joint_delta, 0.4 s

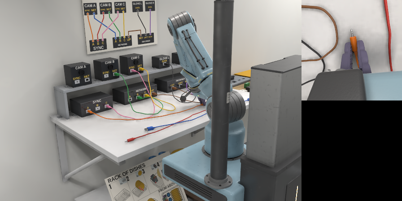R joints 8 41 -31 115 -15 22 70, 445 -318 875, -6 -42 -91, -99 13 1, 10. Torso joints 506. Base. Camera -604 895 1401, 74 -60 -30, -64 -77 -4

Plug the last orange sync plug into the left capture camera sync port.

R470449504518452522497490 T499 B500500500
